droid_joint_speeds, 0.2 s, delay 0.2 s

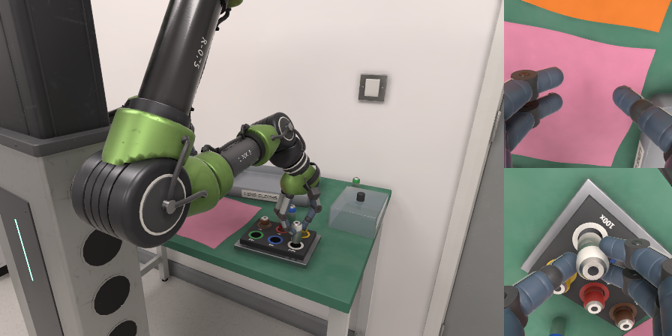R joints -3 -40 136 -27 -65 -136, 270 -255 81, 0 0 -100, -81 59 0, 14, tips 0 -15 145, 12 17 146, -12 16 146. L joints -23 -30 136 -21 -72 -147, 320 159 111, 0 0 -100, 98 17 0, 39, tips 0 29 145, 12 -27 146, -12 -28 146. Torso joints 678. Base. Camera -339 -539 469, 78 53 -35, 56 -83 0

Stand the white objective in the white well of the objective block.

[0.00, 0.00, -0.04, -0.01, 0.04, 0.02, 1.00, 0.000, 0.000, 0.000, 0.000, 0.000, 0.000, 0.000, 0.000, 0.000, 0.00, 0.00, 0.00, 0.00, 0.00, 0.00, 0.68, 0.000, 0.000, 0.000, 0.000, 0.000, 0.000, 0.000, 0.000, 0.000, 0.000, 0.000, 0.000, 0.00]
